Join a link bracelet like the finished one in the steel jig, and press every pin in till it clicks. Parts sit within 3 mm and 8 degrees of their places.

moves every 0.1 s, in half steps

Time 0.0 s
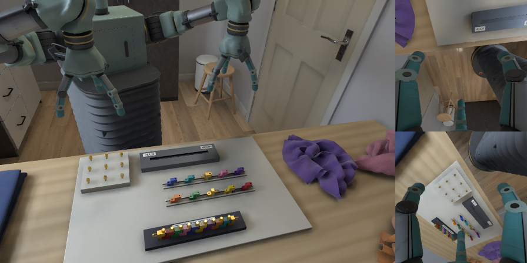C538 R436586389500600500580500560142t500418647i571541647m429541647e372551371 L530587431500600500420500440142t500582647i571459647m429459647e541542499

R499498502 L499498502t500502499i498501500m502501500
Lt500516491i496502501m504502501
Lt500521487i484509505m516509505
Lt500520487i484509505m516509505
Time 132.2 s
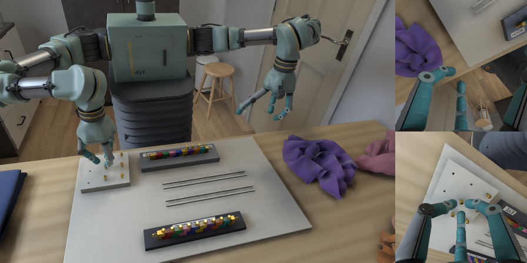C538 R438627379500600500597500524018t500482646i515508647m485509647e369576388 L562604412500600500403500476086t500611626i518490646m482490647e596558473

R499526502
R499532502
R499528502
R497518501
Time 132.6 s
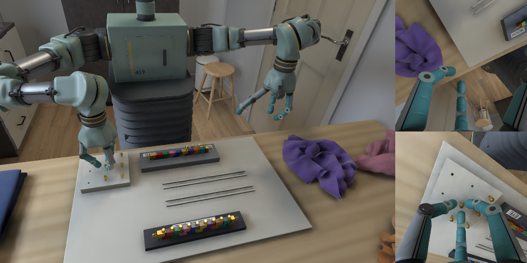C538 R438631379500600500597500524018t500482646i515508647m485509647e369579388 L562604412500600500403500476086t500611626i518490646m482490647e596558473

hold
hold
hold
hold
Rt500503500i496498500m503498500
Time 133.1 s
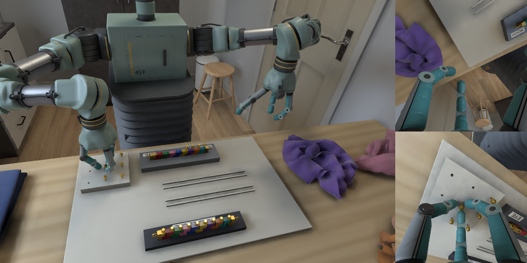C538 R438632379500600500597500524018t500482646i515508647m485509647e369580388 L562604412500600500403500476086t500611626i518490646m482490647e596558473

Rt500504500m504498500
Rt500504500i496497500m504498500
Rt500504501i495497500m504497500
Rt500504501i495497500m504497500
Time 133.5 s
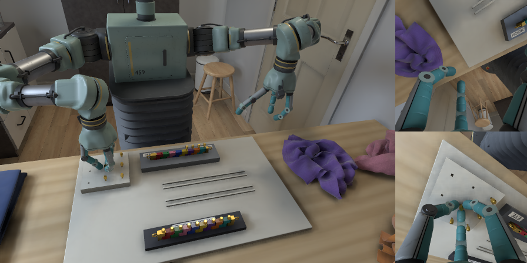C538 R438632379500600500597500524009t500487646i510506647m489506647e369580388 L562604412500600500403500476086t500611626i518490646m482490647e596558473

Rt500505500i495497500m505497500
Rt500502499i498499499m502499499
Rt500504497i494497496m506497496
R499498502t500507496i490495493m510495493
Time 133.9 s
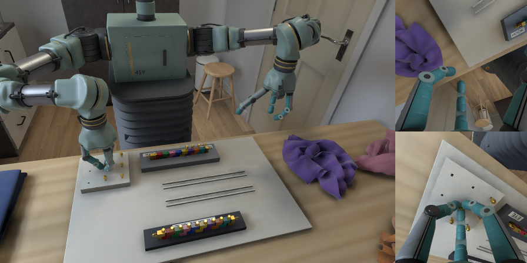C538 R438632379500600500597500524005t500489647i509505647m490505647e369580388 L562604412500600500403500476086t500611626i518490646m482490647e596558473

Rm510495494
Ri491495495
Rm509496495
R499492502
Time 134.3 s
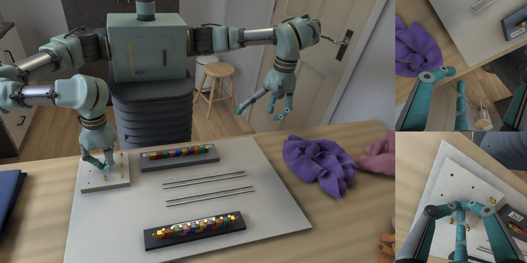C538 R438632379500600500597500524004t500490646i508504647m491505646e369580388 L562604412500600500403500476086t500611626i518490646m482490647e596558473

R499470502i491496495
R505446504
R536432513
R570434524
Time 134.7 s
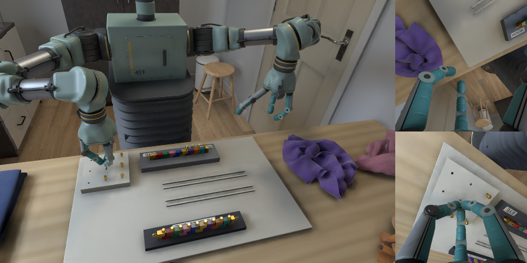C538 R439626379500600500597500524004t500490646i508504647m491505646e370576387 L562604412500600500403500476086t500611626i518490646m482490647e596558473

R605452533
R623472537
R632486541
R634494541
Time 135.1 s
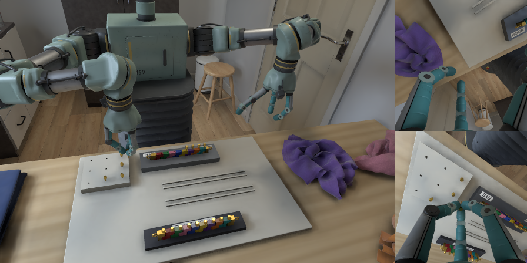C538 R457621384499600500597501524004t500490646i508504647m491505646e388573382 L563604412500600500403500476086t500611626i518490646m482490647e596558473

R636496542
R633498543
R628498541
R616498537
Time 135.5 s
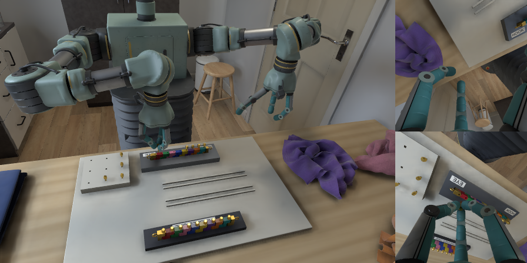C538 R478621390499600500597501524004t500490646i508504647m491505646e410572381 L563604412500600500403500476086t500611626i518490646m482490647e596558473

R593498531
R566498523
R539498515
R521500508i490496495m508495496
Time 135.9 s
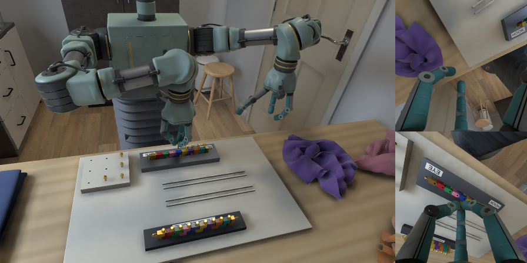C538 R491621394499600500597501524004t500490646i508504647m491505646e423572382 L563604412499600500403500476086t500611626i518490646m482490647e596557473

hold
hold
hold
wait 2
R497502503
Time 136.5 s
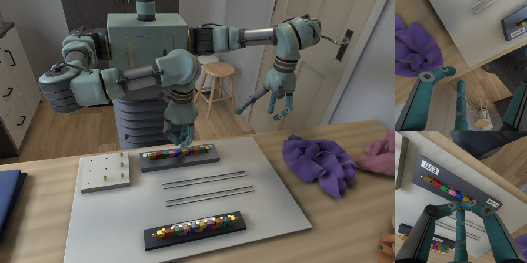C538 R493621395500600500597500524004t500490646i508505647m490505647e424572382 L563604412500600500403500476086t500611626i518490646m482490647e596558473

R496506505i491496495m510495495
R495510507
R496512505
R497514503
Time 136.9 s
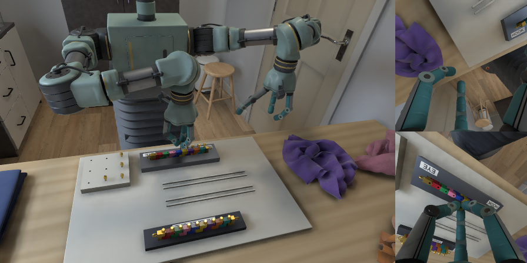C538 R492622395500600500597500524004t500490646i508505647m490505647e424574382 L563604412499600500403500476086t500611626i518490646m482490647e596558473

R497514503
R497514503
R497512503
R497512501
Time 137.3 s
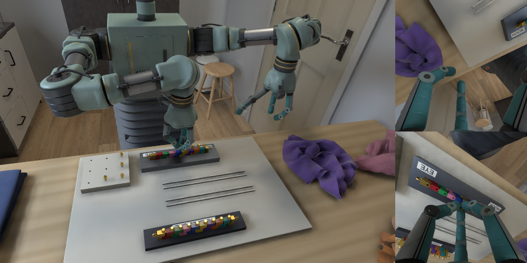C538 R492625395500600500597500524004t500490646i508505647m490505647e424576382 L563604412499600500403500476086t500611626i518490646m482490647e596558473

R497514501
R499512502
hold
R499504502
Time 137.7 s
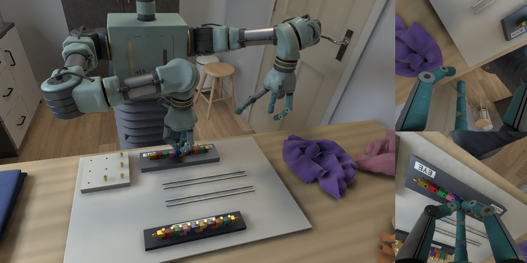C538 R492627395500600500597500524004t500490646i508505647m490505647e424577382 L563604412500600500403500476086t500611626i518490646m482490647e596558473

hold
R497500501
hold
hold
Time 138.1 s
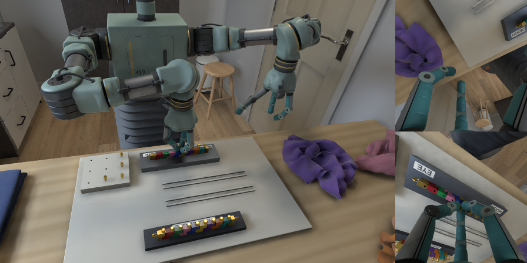C538 R492627395500600500597500524004t500490646i508505647m490505647e424577382 L563604412499600500403500476086t500611626i518490646m482490647e596558473

Rt500503498i495497497m506497497
Rt500501500i499500500m501499500
Rt500499500i501501500m499501500
Rt500498500i502501500m498501500
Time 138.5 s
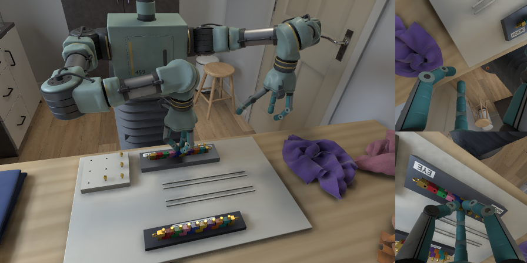C538 R492627395500600500597500524007t500488647i509505647m489506647e424577382 L563604412500600500403500476086t500611626i518490646m482490647e596558473

Rt500496500i503502500m497502500
Rt500494500i506504500m495503500
Rt500496500i505503500m496502500
Rm498502500
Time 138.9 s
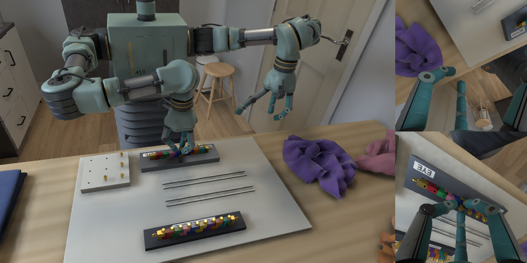C538 R492628395500600500597500524018t500483647i514509647m485508647e424577382 L563604412500600500403500476086t500611626i518490646m482490647e596558473

hold
hold
R494490500
R483472494
R461460483
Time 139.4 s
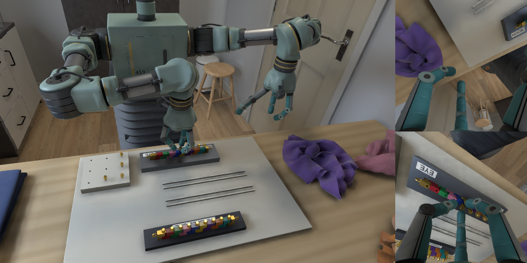C538 R491626395500600500597500524019t500483647i515509647m485509647e423577382 L563604412499600500403500476086t500611626i518490646m482490647e596558473

R429464467
R400478452
R383492441
R376498439e373508497
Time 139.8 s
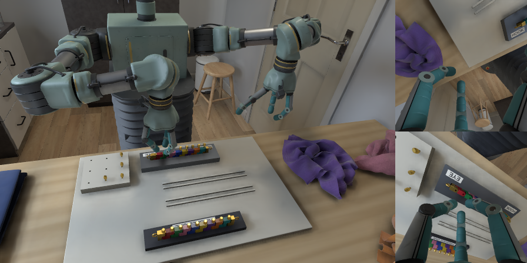C538 R477622387500600500597500524019t500483647i515509647m485509647e410573381 L562604412499600500403500476086t500611626i518490646m482490647e596558473

R374498438e375506504
R374498438e376500511
R372498437e380498517
R374500438e385496523
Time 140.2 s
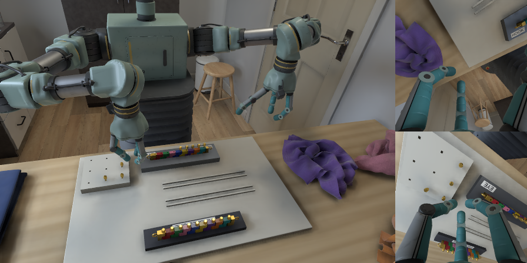C538 R457622377500600500597500524019t500483647i515509647m485509647e390574382 L563604412499600500403499476086t500611626i518490646m482490647e596558473

R379502442
R395508450
R426516464
R455522479
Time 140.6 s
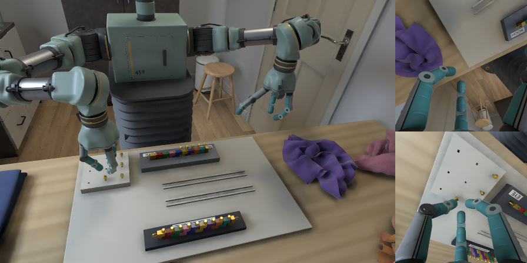C538 R442624369500600500597500524019t500483647i515509647m485509647e375574386 L562604412500600500403500476086t500611626i518490646m482490647e596558473

R479522492500500500500
R491514497
hold
hold
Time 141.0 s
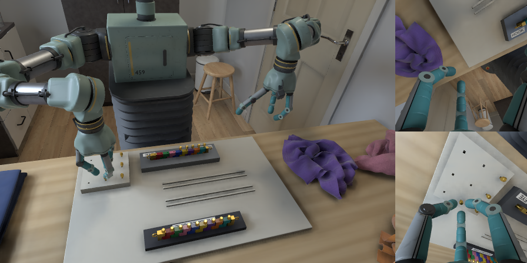C538 R440627368500600500597500524019t500483647i515509647m485509647e373576386 L562604412500600500403500476086t500611626i518490646m482490647e596558473

hold
R499512502
R499524502
R499532502
R499528502
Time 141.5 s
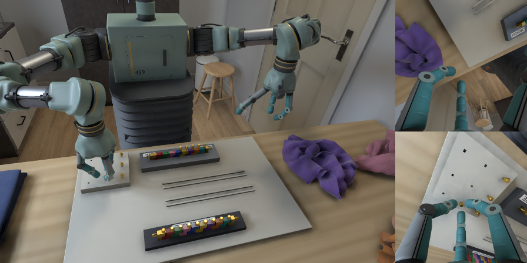C538 R440630368500600500597500524019t500483647i515509647m485509647e373577386 L562604412500600500403500476086t500611626i518490646m482490647e596558473

hold
hold
hold
hold
Rt500504500i496497500m505497500
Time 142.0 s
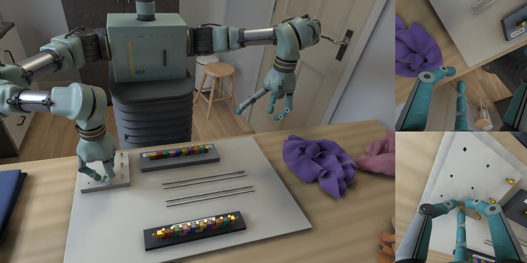C538 R441632368500600500597500524019t500483647i515509647m485509647e373579386 L562604412500600500403500476086t500611626i518490646m482490647e596558473

Rt500505500i495497500
Rt500505500m506497499
Rt500505500i495497499m506497499
Rt500505500i495497499m505497499
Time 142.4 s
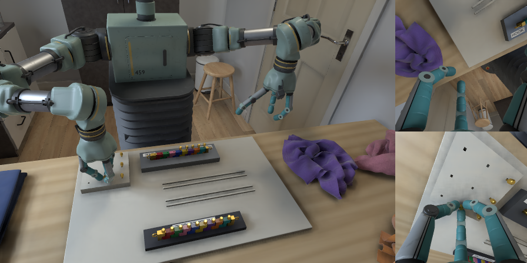C538 R441632368500600500597500524007t500489647i510506647m490506647e373579386 L562604412500600500403500476086t500611626i518490646m482490647e596558473

Rt500501500i495497500m501499500
Rt500503498i496498498m505497497
Rt500505497i494497496m508495495
hold
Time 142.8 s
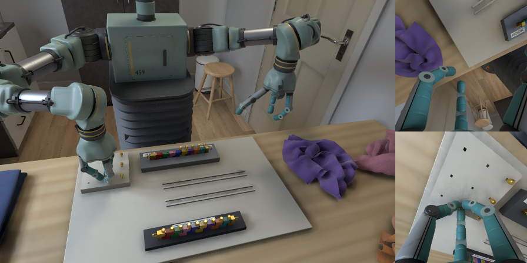C538 R441632368500600500597500524005t500490647i509505647m490506647e373579386 L562604412500600500403500476086t500611626i518490646m482490647e596558473

Rm507496496
R497494501
R499472502
R504448506
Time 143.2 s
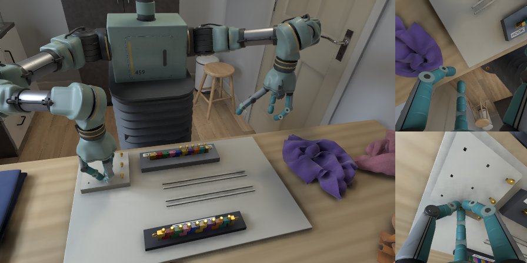C538 R440632368500600500597500524005t500490647i509505647m491505647e373579386 L562604412500600500403500476086t500611626i518490646m482490647e596558473

R529432519
R560432535
R588450550
R606470559
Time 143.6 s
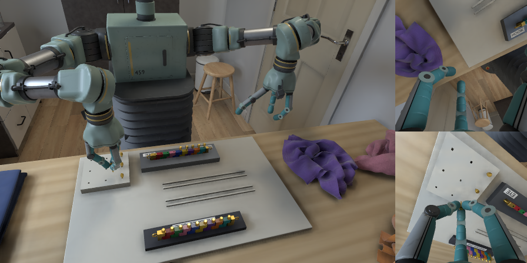C538 R448622372500600500597500524005t500490647i509505647m491505647e379573384 L562604412500600500403500476086t500611626i518490646m482490647e596558473

R615486564
R619492566
R619496566
R617498565
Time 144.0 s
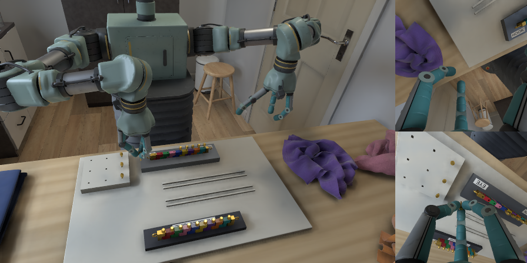C538 R466620382500600500597500524005t500490647i509505647m491505647e397572381 L563604412500600500403500476086t500611626i518490646m482490647e596558473

R611498563
R600498559
R579498546
R558498534
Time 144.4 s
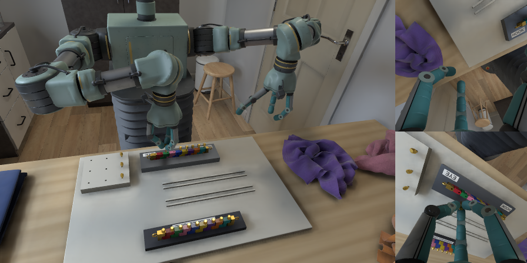C538 R483620391500600500597500524005t500490647i509505647m491505647e414573381 L563604412499600500403500476086t500611626i518490646m482490647e596558473

R535500521
R517500513
hold
hold
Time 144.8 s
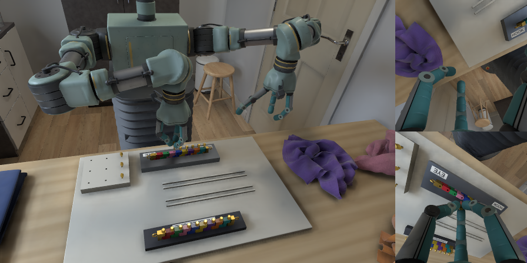C538 R487621393500600500597500524005t500490647i509505647m491505647e419573381 L563604412500600500403500476086t500611626i518490646m482490647e596558473

hold
hold
R497502503
R495506507
R495510509
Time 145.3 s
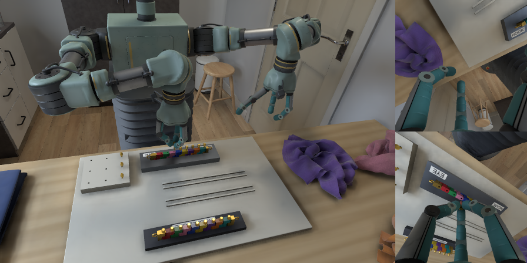C538 R487621394500600500597500524005t500490647i509505647m491505647e419574381 L563604412500600500403500476086t500611626i518490646m482490647e596558473

R495512507
R496512505
R497512501
R499512502
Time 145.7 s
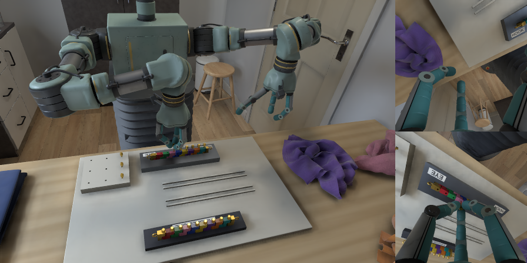C538 R487624394500600500597500524005t500490647i509505647m491505647e419575381 L563604412499600500403500476086t500611626i518490646m482490647e596558473

R500512500
R500514500
R500514500
R497514501
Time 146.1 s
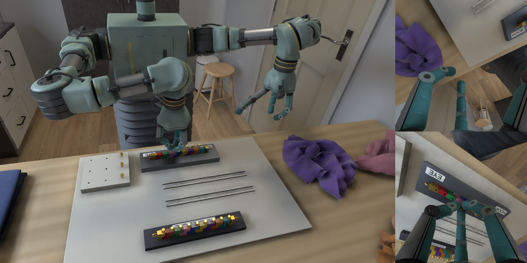C538 R487626394500600500597500524005t500490647i509505646m491505647e419577381 L563604412500600500403500476086t500611626i518490646m482490647e596558473

hold
R497508501t500505497i494496496m508495496
Ri495497497m506496496
Rt500504498
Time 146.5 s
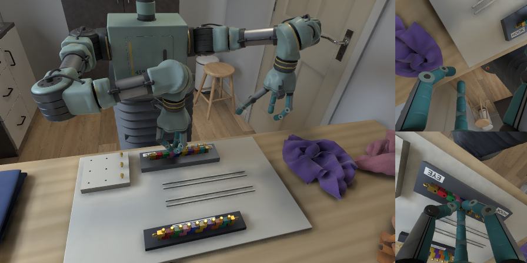C538 R487627394500600500597500524005t500490646i509505646m491505647e419578381 L563604412499600500403500476086t500611626i518490646m482490647e596558473

Rt500505498m507496496
Ri494497497m507495496
Rm506496497
R497498501t500502499i498499499m502498499
Rt500499500i501500500m499500500
